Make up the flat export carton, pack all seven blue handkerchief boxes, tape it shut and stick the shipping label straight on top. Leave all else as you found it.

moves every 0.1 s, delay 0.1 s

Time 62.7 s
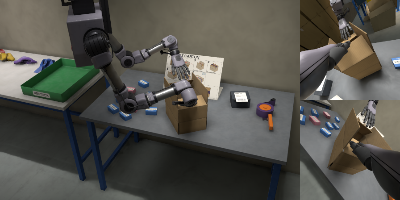C533 R537775628501600504509496600030t555604574i530643596m505656599r480644597l456620589e458731599 L529760718502600495470506595029t555396574i530357597m505347603r480355597l456378585e449726721

Ri500501501m500492509 L501501498
Ri500500502 L502503491498500500500
Rm500492509 L505505481494501499500
Rm500491509 L510509467490501497500
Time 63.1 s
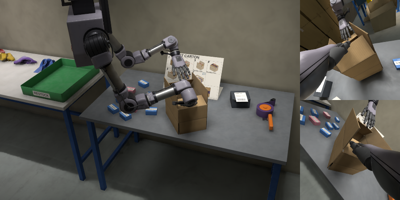C533 R537775628501600504509496600031t555604574i530644596m505655600r480644597l456620588e458731599 L530760716502600493471508595030t555396574i530357597m505347602r480355597l456378585e450726720

Rm500491510 L513513457488501496500
Rm500491510 L515515450486501496500
Rm500491510 L515516449485501496500
L514519454486501496500
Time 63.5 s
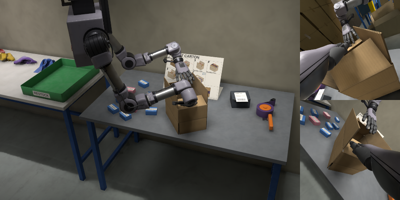C533 R537775628501600504509496600030t555604574i530644597m505655601r480644597l456620588e458731599 L537766695507596473474528592030t555396574i530357597m505347602r480355597l456378585e453725711

Rm500491509 L510524465490500497500
L506530478493500498500
R499502497m500491509 L502536489t499500500
R499499496m500491509 L500538499499500499500
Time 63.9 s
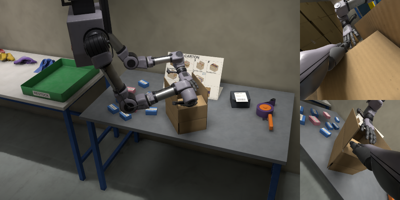C533 R537775628501600504509496600029t555604574i530644597m505654602r480644597l456620588e458731599 L541775684510592463475539589029t555396574i530357597m505347602r480355597l456378585e456723708

R499492495 L498536502
R500479491498501501500 L499526503t502500500
R499467491500502500500m500501500 L499517502t501500500i500501501r500501502
R493462495504504499500m500506494 L499509502r500501502
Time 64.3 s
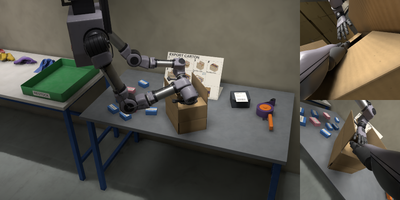C533 R537769625501600503509497600025t555604574i530643597m505645610r480644597l456620588e458731597 L541787684510592462475540588031t556396574i530356596m505345600r480355596l456378585e461719710

R483465502510507498500m500507493 Lt500500501
R470476514517509496500 L498503502t500500501i500501502m500502503
R461487524522510495500m500502497l500499500 Lm500503503
R457496529524510493500 Li500502502
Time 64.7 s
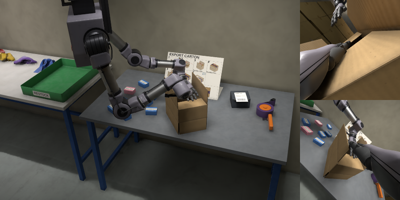C533 R529757629506598519519480596029t555604574i530643597m505653603r480644597l456620588e450733589 L541788684511592462475540588031t556396575i530356596m505345600r480355597l456378585e462719711

R463503527523509490500l499502497 L499502501t501500500
R475515522520506485500l499504495 Li500501501
R489524514515503483500 Lt502501500i500501501m500503503
R501528507509501485500 Lt501500500r500500499
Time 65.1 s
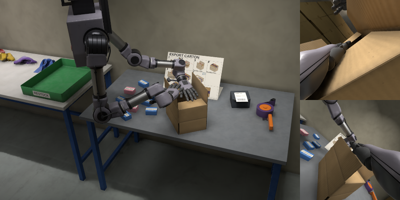C533 R517761640527584547521448583029t555604574i530643597m505653602r480644597l456619589e422735585 L541788684511592462475540588030t557397575i530357597m505346601r480355597l456378585e462719711

R507527503505500488500 Lt499500500m500503504
R512521503502500493500 Lt498499500m500503504r500500499
R517516504 Lr500500501
R521509506500500502500i500501499 Lt495498500r500500501
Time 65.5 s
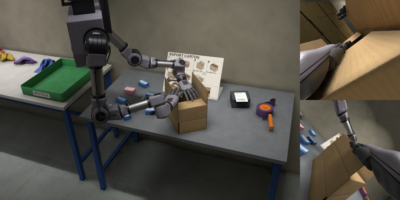C533 R521769641536578550515442580030t555604574i530644596m505653601r480644597l456620589e423735584 L541788684511592462475540588030t557397574i530357597m505346601r480355597l456378585e462719711

R523508506498500506500i500500499m500499502 L499501502t497499500
R521509506497501510500m500499502 L498497503t501500500
R517509505496502511500i500498502m500499502r500500501 L497492506t502501500i500500499
R510507503497502509500i500498502m500497504 L496486512t502501500
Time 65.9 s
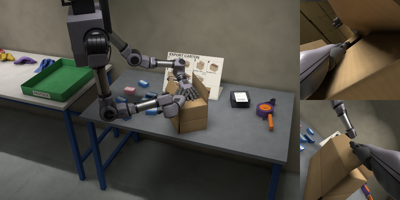C533 R529771644530581550519444580031t555604574i531645595m505656599r480645597l456620589e433735589 L541787684511592462475540588028t554396574i530357598m505347602r480355598l456378585e462719711

R505506502497501506500i500498501m500496505 L494482522t501500500
Ri500497502r500501499 L492483535t499499500
R500504500498501502500i500499500m500496504r500499500 L489487547t501500500i500500501m500502502
Ri500497502m500496505 L487490556m500498498
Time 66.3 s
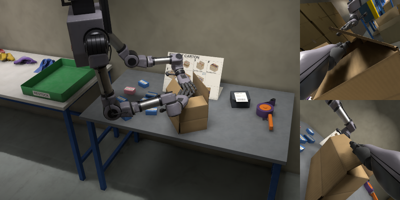C533 R531772645525584549523446581030t555604574i530644596m505655601r480646596l456620588e437735592 L538781694511592462475539589028t556396574i530357596m505349605r480355598l456378585e457722715

R500504500498501502500i500498500r500500499 L487492556t498499500
R501506500497501503500i500498501r500501500 L487488554t499500500m500498498
R502508501497501505500i500500498m500496504r500500501 L488483548t501500500
R503510501497501507500i500499499m500496504 L488476542t501500500i500500499
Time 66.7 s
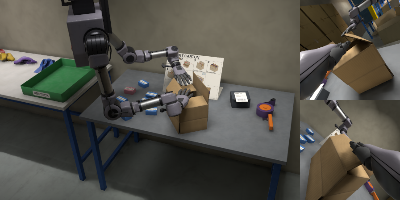C533 R532773645524584548524447581031t555604574i530644595m505655600r480646596l456620588e438735592 L533776717511592462475539589029t556396574i530357598m505347602r480355598l456378585e452722729

R504513501496500509500i500498501m500496505r500497503 L488472535
R505515501496500510500i500498502m500497504r500499500 L487471528501499501500t501500500
R505515501496500509500i500498503r500496503 L485475517502496502500t499500500i500499500
R503515500497501508500m500498502r500502497 L480483502504491503500
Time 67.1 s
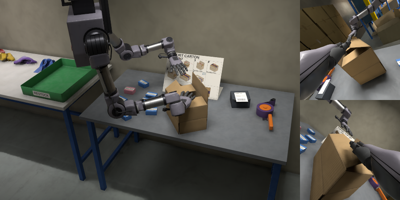C533 R534777646515588545529452583029t555604574i530644594m505653603r480643600l456620588e442735595 L528765730511593464474538589029t557396574i530357597m505347602r480355598l456378585e446721741

R500514500497501507500i500498503m500498502 L475491488506487504500
R499514499497500507500m500498502r500504494 L472497476507484505500
R499514499497500506500m500499501r500503494 L471499470508482505500
R499514499497500505500i500497504m500499500 L470501468509481505500
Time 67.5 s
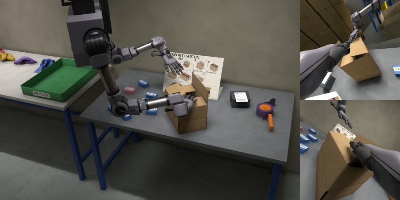C533 R535782646507590543533457584029t555604574i530644594m505652604r480644599l456620588e448734597 L516761723511597476452526584030t556396574i530357597m505347602r480355598l456378585e424730737

R499513499498500505500m500500499r500501497 L471502469509482505500
R499512500498500505500i499496506r500501500 L475505473508484504500
R499511500497500504500r500500502l500499500 L480511478507487504500
R498509500497500503500i499494507l500501498 L486522486505492503500
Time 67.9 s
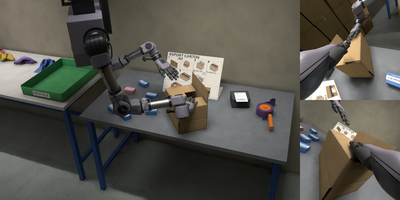C533 R535785646503590543535459584030t555604574i531646593m505652603r480646596l456622586e450734597 L507763713509599489434515573030t556396574i530357597m505347602r480355598l456378585e414735721

R498508500m500500501 L492530493503496502500
R498506500i499494507r500500499l500500499 L496535498
R499500500r500501499l500500499 L498535500
R501487500r500499500l500500499 L500528500
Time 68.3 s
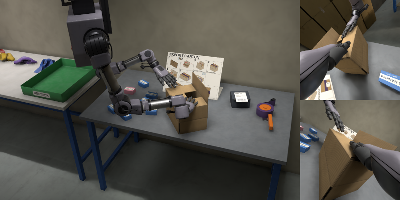C533 R535786646503591542535459584030t555604574i530644595m505653603r480646596l456623585e450733598 L504775710507599492429510570030t556396574i530357597m505347602r480355598l456378585e409736709

R505473501i499495506r500498502l500500499 L500519500m500500499
R512458503i500501500m500501499l500500499 L499512500i500499499m500503504r500501500
R519450504i500503497l500499500 Lm500504505r500501501
R527451506i500503496 Lm500504505r500503503
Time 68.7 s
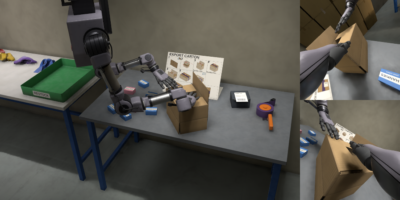C533 R538773647501591541535462585028t555604574i530641600m505653603r480644598l456620588e451733599 L504781711510599491429514569034t556396574i531354593m505342596r480353594l456378585e408736710

R533459508l499503496 Li500502503m500505507r500502503
R539470510500500501500l499503496 Lm500506507r500503504
R538485509500500502500 Li500503503m500507508
R529501506499500504500 Lm500508509r501505506
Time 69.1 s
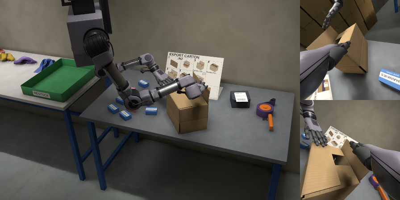C533 R552758651500592540536462585029t555604574i530643597m505653602r480644598l456619589e464729603 L505781711511599490430515569034t556396574i531354593m505342596r480353594l456378585e408736711

R516512503498499505500 Li500503503m500510512r501505506
R500518500498499506500 L497506500503500504500i499505505m500510512r501505506
R491517497499500506500 Lm500511512r501506506
R483513495499500504500 Lm500510511r501505506
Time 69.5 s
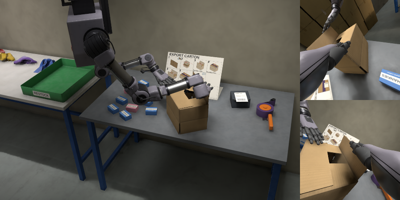C533 R556763652491592538538467586030t555604574i530643597m505655601r480644598l456619589e474723605 L505780710512599490430515569031t556396574i530356595m505344598r480355597l456378585e407736710

R478511493m500499501 Li499504504m500511511
R472512493500500499500l499503496 Li499504504m500510511
R470516492500501497500
R470522492500501496500m500495506l499503496 Li499505505m500510511
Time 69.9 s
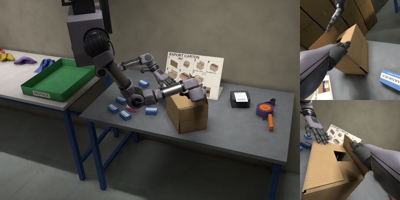C533 R549766650493592539538466586031t555604574i530643597m505657597r480644597l456620588e468727603 L505780710512599490430516570030t556396574i530357596m505345599r480355598l456378585e407736711

R472526493500500496500l499502496 Lm500511512
R476531494500500496500m500495506l500502496 Lm500512512r500503503
R479534495500501497500m500495506l500502496 Lm500512513
R484536496500501498500m500495506l500502496 L497507501i499504505r500503503
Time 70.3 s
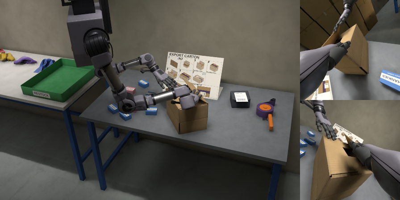C533 R539777647501591541536462585030t555604574i530642598m505656599r480644598l456622586e453733599 L505780710512599490430516570030t556396574i530358597m505345600r480356598l456378585e407736711

R489531497l500501496 L497503501m500512513
R495517498499500500500i500502498m500494507r500499501l500498500 L497493501i499503505
R501498500i500504496m500493508r500498503l500500498 L496481501i499504505m500512512
R507474502m500492509l500500498 L498464501i500500501m500512511r500500499
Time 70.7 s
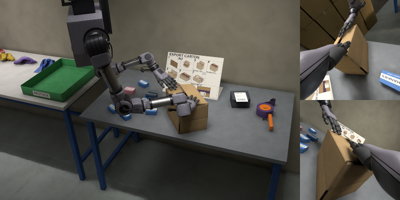C533 R537782646503591542534460585030t555604574i530643598m505655600r480646596l456623583e452733598 L504776710510599491430513570026t556396574i530361601m505350606r480358601l456378585e408736710

R511462503r500498503l500499500 L499458501i500497497m500507507r500498497
R508473501r500499501l501498504 L501472501i500496495m500503502r500497497
R502490500l500499503 Lm500499498
Ri500499501l500499503 L499499500m500492492
